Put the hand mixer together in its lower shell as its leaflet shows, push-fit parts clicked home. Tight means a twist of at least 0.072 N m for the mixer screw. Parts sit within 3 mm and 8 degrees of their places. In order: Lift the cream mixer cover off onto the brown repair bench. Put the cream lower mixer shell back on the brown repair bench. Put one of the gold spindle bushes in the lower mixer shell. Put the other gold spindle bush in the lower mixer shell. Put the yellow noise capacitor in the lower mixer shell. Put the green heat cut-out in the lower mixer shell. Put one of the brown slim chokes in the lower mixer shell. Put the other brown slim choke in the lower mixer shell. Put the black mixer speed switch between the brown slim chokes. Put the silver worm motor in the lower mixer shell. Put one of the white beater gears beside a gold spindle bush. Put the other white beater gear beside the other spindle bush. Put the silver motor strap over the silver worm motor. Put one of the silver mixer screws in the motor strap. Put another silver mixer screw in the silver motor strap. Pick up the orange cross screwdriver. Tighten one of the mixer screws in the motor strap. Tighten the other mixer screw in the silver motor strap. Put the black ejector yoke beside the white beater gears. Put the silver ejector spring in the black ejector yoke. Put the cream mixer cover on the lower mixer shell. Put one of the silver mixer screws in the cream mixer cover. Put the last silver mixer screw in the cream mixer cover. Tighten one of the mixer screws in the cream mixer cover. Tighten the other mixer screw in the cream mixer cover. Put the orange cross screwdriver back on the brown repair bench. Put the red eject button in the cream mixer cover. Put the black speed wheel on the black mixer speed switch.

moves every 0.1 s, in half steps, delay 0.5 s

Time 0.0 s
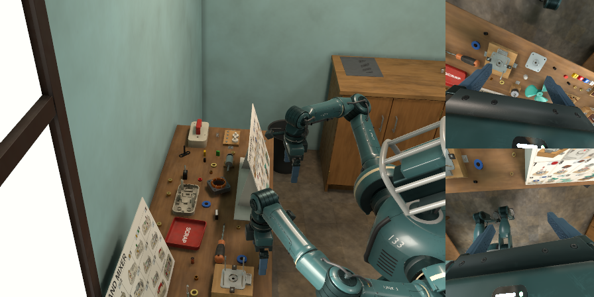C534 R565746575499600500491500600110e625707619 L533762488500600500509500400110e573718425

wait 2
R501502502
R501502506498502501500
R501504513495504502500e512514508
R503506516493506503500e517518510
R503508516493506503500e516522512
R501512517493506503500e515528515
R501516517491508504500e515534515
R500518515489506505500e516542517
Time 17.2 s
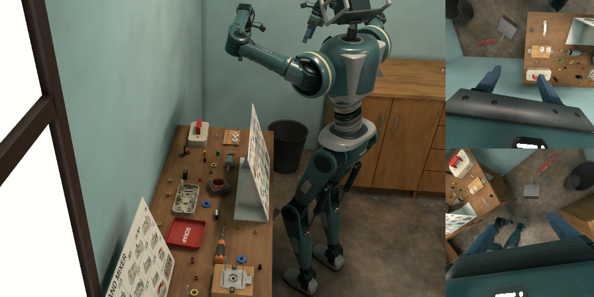C534 R608715801470595493536518592110e692694815 L525725763500600500479500402071e519677691

L429560459500434500500
L431562463500434500500
L431570463500436500500
L434578464500436500500
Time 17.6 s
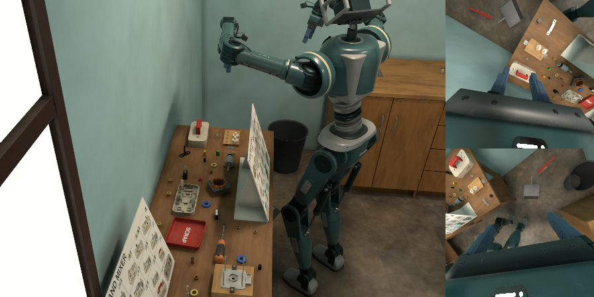C534 R608715801470595493536518592110e692694815 L508737753500600500529500404041e514682680

L442586467500438500500
L450594472501442502500
L463596479501448502500
L475594487500456500500e504538518
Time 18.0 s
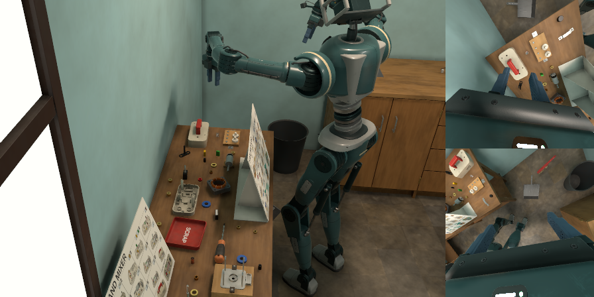C534 R608715801470595493536518592110e692694815 L492751744501600500572499431041e511688673

L487582495500468500500
L494566496501478502500
L497544499501486502500
L497526499500492500500
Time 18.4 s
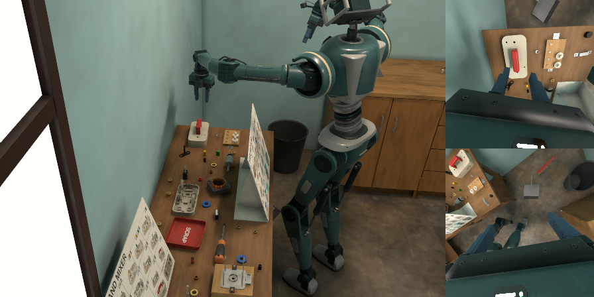C534 R608715801470595493536518592110e692694815 L480771737500600500596500470041e511697671

L500512500500496500500
L502506499
hold
L500502500
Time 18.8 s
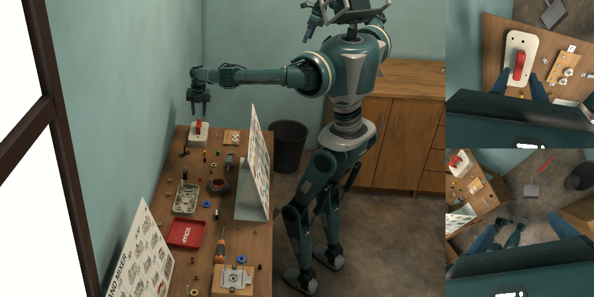C534 R608715801470595493536518592110e692694815 L477787735500600500600500493041e512705674

hold
hold
hold
hold
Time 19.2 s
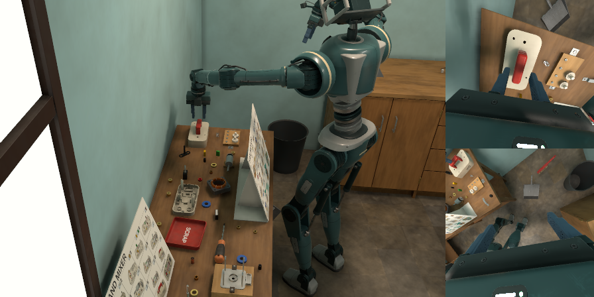C534 R608715801470595493536518592110e692694815 L477790735500600500600500496041e512707675

hold
hold
hold
L501498502
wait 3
L498510496
L498522495
L499528492
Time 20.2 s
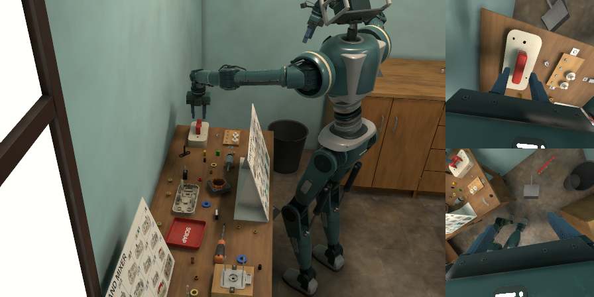C534 R608715801470595493536518592110e692694815 L477790735500600500600500496041e512708675

L499530494
L498530496
L500526500
L500520500
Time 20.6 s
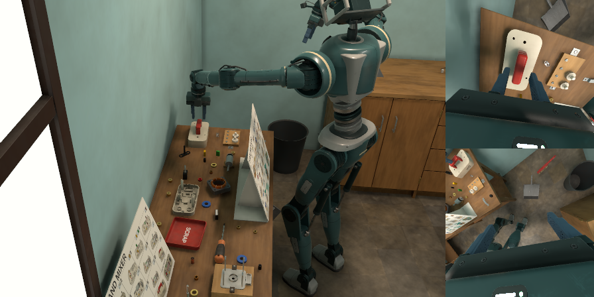C534 R608715801470595493536518592110e692694815 L477792735500600500600500496041e512708675

L500516500
L500512500
L500508500500500500472
hold
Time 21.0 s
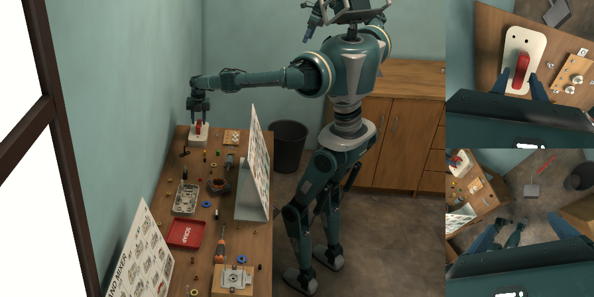C534 R608715801470595493536518592110e692694815 L477798734500600500600500496041e513711676

hold
hold
hold
hold
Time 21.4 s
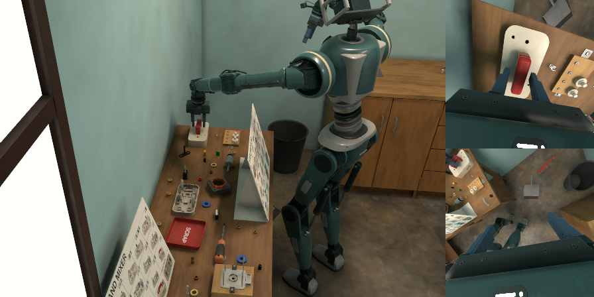C534 R608715801470595493536518592110e692694815 L477801734500600500600500496041e514714677

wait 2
L500486500
L500468500
L499446498
L499428498
L501410497
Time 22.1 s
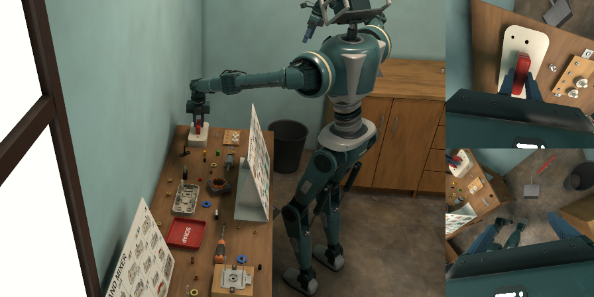C534 R608715801470595493536518592110e692694815 L477801734500600500600500496023e514714678

L505394496
L506386489500500500500
L510384483
L513386475e499442457
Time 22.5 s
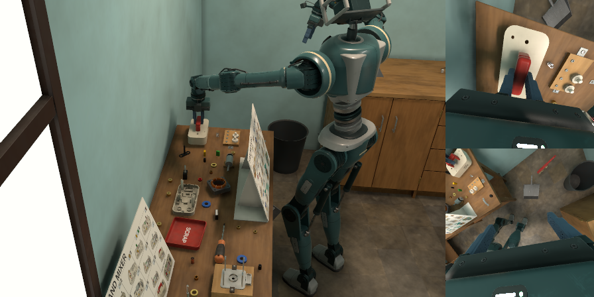C534 R608715801470595493536518592110e692694815 L477795734500600500600500496023e513710675

L517388469
L521390463
L523390457
L525396452
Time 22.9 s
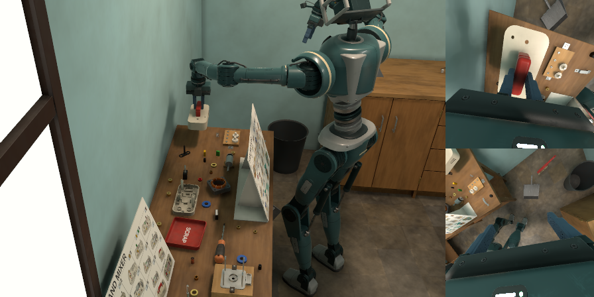C534 R608715801470595493536518592110e692694815 L478773732500600500600500496023e510699668

L528398449498502501500
L530400443
L531404441
L530416443
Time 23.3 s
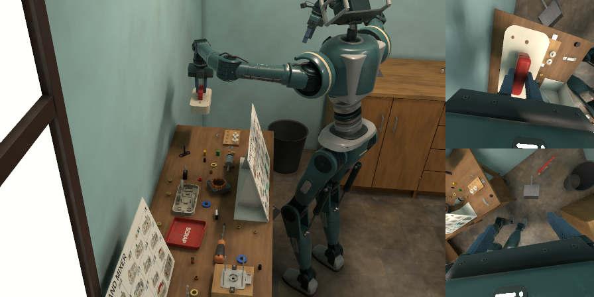C534 R608715801470595493536518592110e692694815 L481748726500600501600500496023e511688657

L528432449
L522462460e512492467
L515486474
L507498486
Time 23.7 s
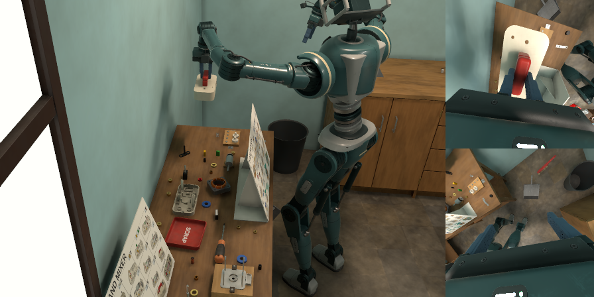C534 R608715801470595493536518592110e692694815 L487725714499600500600501495023e513682645

hold
hold
L501498502
hold
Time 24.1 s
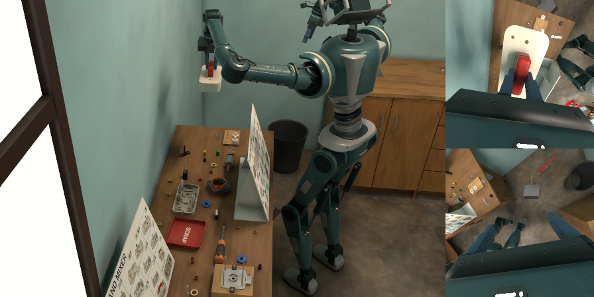C534 R608715801470595493536518592110e692694815 L493711703499600500600501495023e516679636

B500500503
B500500510
B500500519
B500500527
B500500534
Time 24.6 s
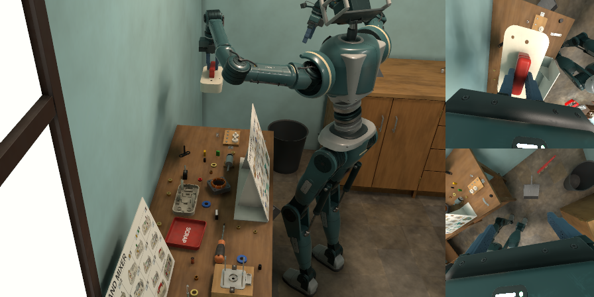C534 R608715801470595493536518592110e692694815 L494711702500600500600500495023e516679634

B500500541
B500500547
B500500553
B500500559
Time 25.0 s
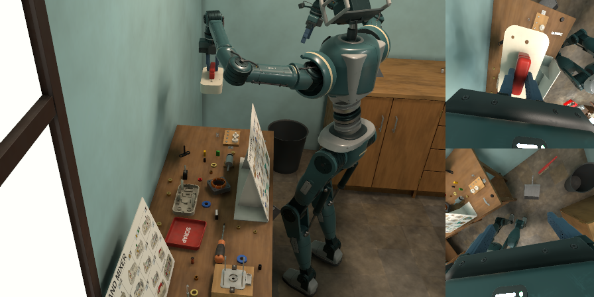C534 R605715801470595493533518593110e688694816 L494711697500600500600500498023e518679631

B500500565
B500500569
B500500573
B500500575
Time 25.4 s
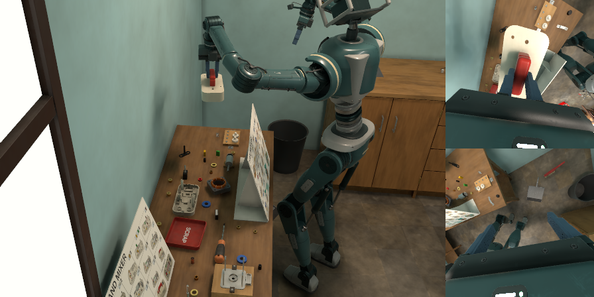C534 R592715796471595489521518596110e672694822 L494711680500600500599500510023e527679616

B500500578
B500500580
B500500581
B500500581
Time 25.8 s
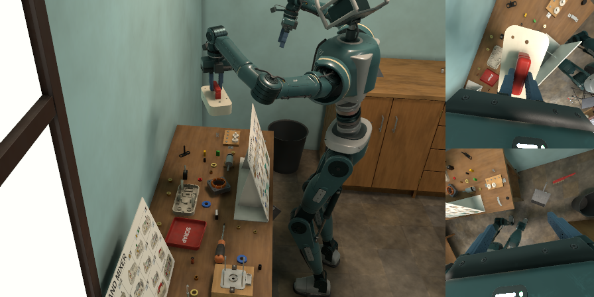C534 R572715785474595483502518598110e646694826 L499711652500600500595500530023e544679596

B500500581
B500500580
B500500577
B500500574
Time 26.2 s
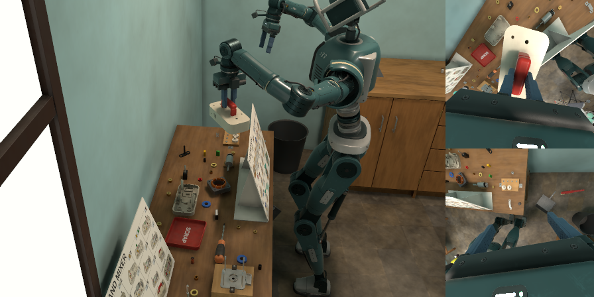C534 R552715766479595478478518596110e613694824 L513711620500600500586500552023e569679576

B500500571
B500500567
B500500563
B500500557
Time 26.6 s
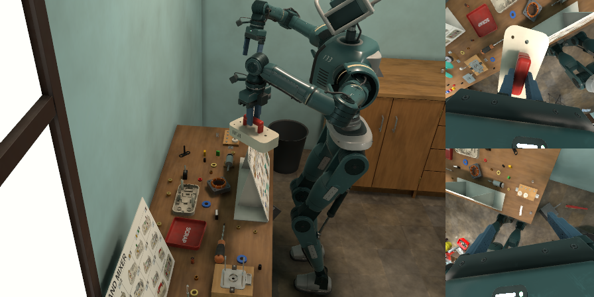C534 R536715743485595473455518587110e581694814 L535711591500600500570500572023e600679563

B500500551
B500500545
B500500539
B500500531
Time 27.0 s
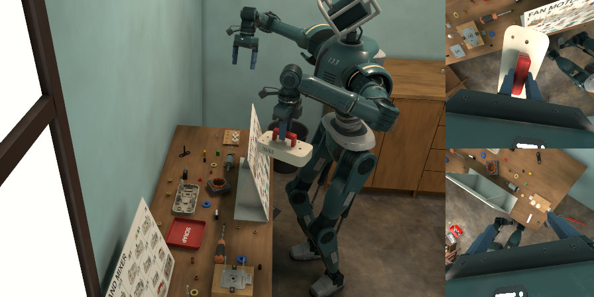C534 R527715719492595471437518575110e555694799 L560711571500600500552500585023e629679558

B500500524
B500500516
B500500508
B501501502
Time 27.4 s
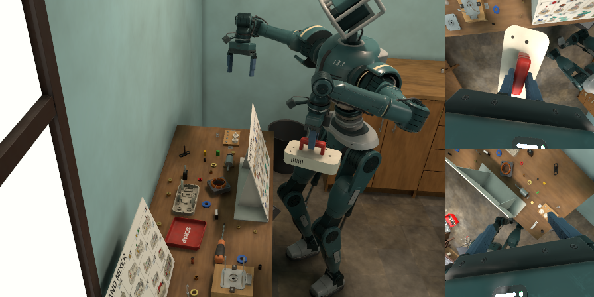C534 R524715701496595470425517564110e539694784 L580711560500600500538500593023e651679559

B503505500
B507510500
B511515500
B515520500
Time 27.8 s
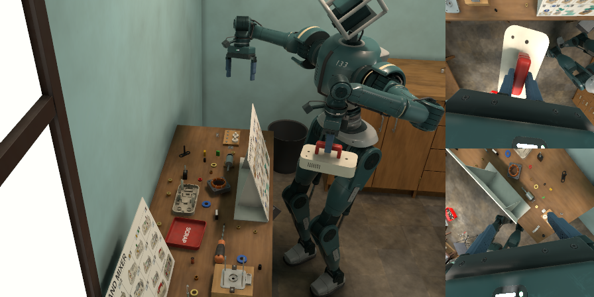C534 R524715692499595470420517558110e532694776 L591711556500600500530500595023e662679560

B518525500
B520528500
B522531500
B524533500
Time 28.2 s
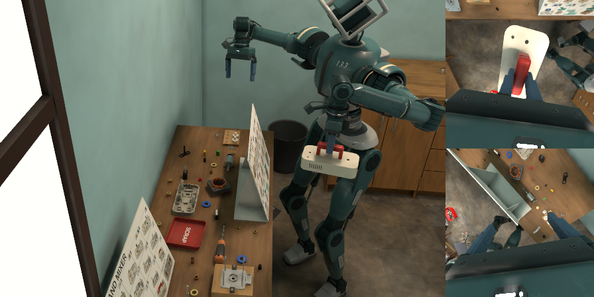C534 R523715689499595469420518558110e532694773 L591710554500600499530500595023e662679558

B525535500
B526536500
B526536500
B525534500
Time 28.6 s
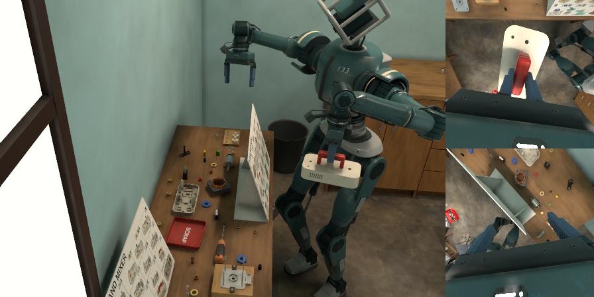C534 R522715676499595469420518558110e530694760 L589710540500600500530500595023e660679545

B524533500
B522531500
B520528500
B517524500
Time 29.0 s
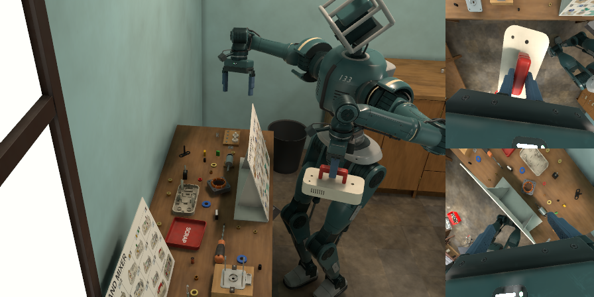C534 R520715657499595469420518558110e528694741 L588711521500600500530500595023e658679526

B515519500
B511515500
B507510500
B504505500
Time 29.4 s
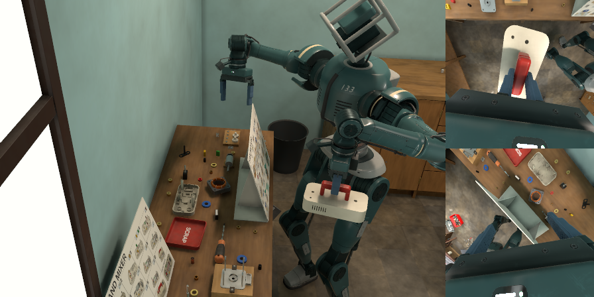C534 R518715639499595469420518558110e526694723 L585711503500600500530500595023e656679507

hold
hold
hold
hold
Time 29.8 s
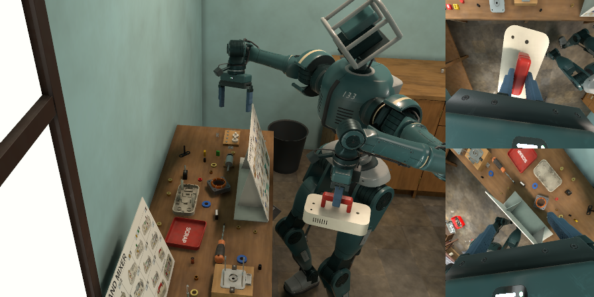C534 R517715627499595470420517558110e525694712 L584711492500600500530500595023e655679496

hold
hold
R498500501
R488498497500506500500
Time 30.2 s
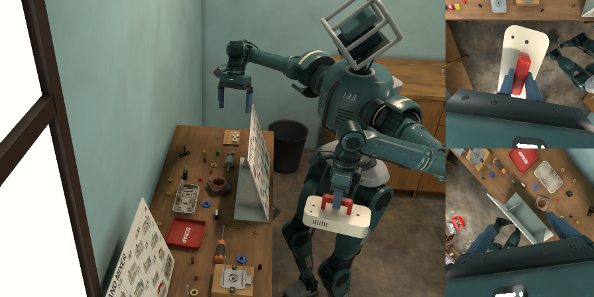C534 R516715626499595469420518558110e525694710 L584711490500600500530500595023e655679495

R475498493502512499500
R460514489504522500500
R447532488504534500500
R437550486504546500500
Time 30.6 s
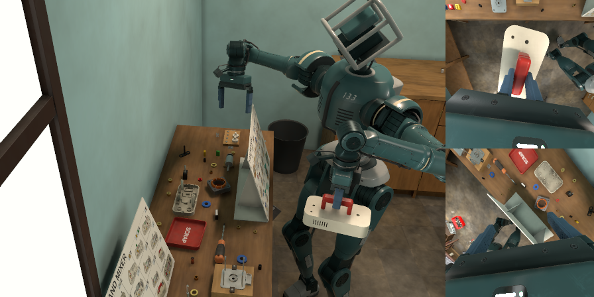C534 R516715626499595469420518558110e525694710 L584711490500600500530500595023e655679495

R433560486506556499500
R437564486508562499500
R442562488505566498496
R448562490505566498500
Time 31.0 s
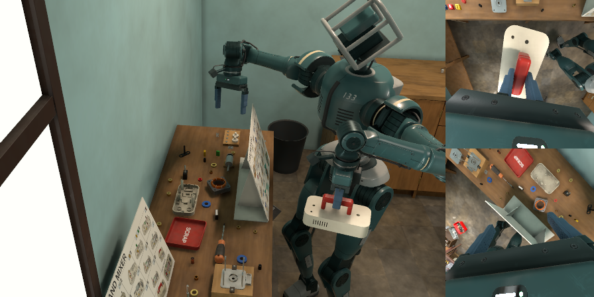C534 R511716624496596471426517565110e523694708 L584711490500600500530500595023e655679495

R452560490505566498500
R455558491505566496500
R457558493504564494500
R462560493502564495500e490516463
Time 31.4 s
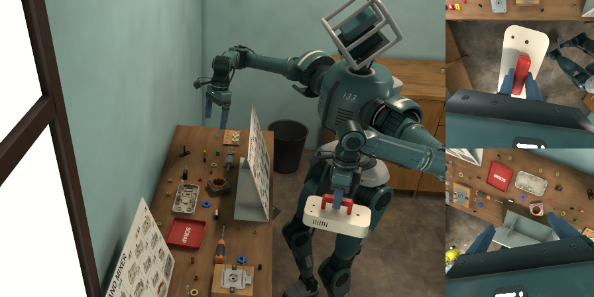C534 R497728621488597479459514590110e520698702 L584711490500600500530500595023e655679495

R464560492502566495497e491518460
R466562493502564495500e493522459
R471564493499564494500e495522463
R473568492498564495500e498526466
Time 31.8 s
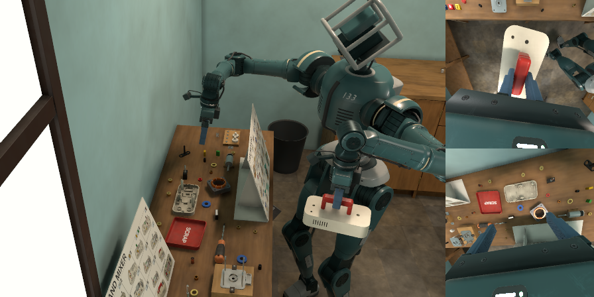C534 R486741619484598491509511599106e517702694 L584711490500600500530500595023e655679495

R475570493498564495500
R480576494496564495500
R482580495496564495500
R487586495496562495500
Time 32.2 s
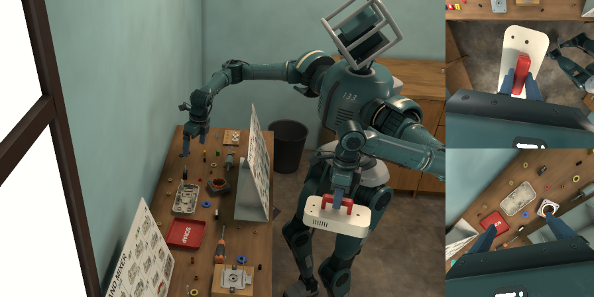C534 R478755617488599500556507582103e515706685 L584711490500600500530500595023e655679495

R491588495495556498500
R495578498496546500500
R497562499496534500500
R497542499497520499500
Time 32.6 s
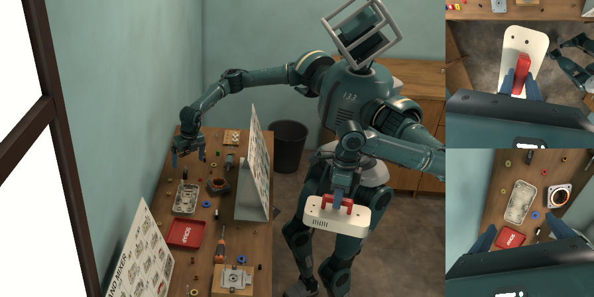C534 R472771616495600503589503545103e515713677 L584711490500600500530500595023e655679495

R500526500498510501500
R500512500498506501500
R500506500
hold
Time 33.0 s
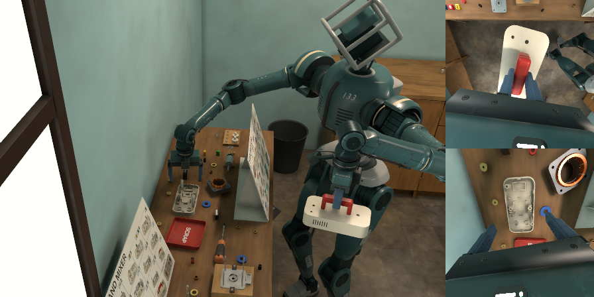C534 R470790615499600501600500503103e517721670 L584711490500600500530500595023e655679495

R500502500
hold
hold
hold
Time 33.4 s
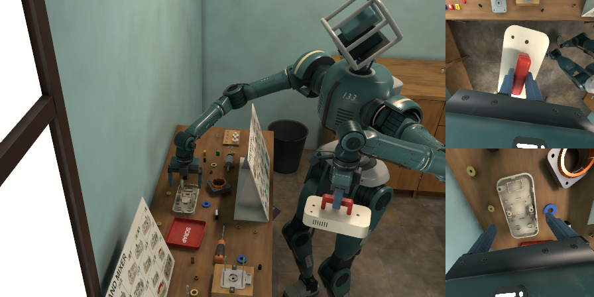C534 R470797615500600500600500492103e518724669 L584711490500600500530500595023e655679495

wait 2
R502510499500502500500
R504522498
R504534498502502499500
R502542499
R502542499
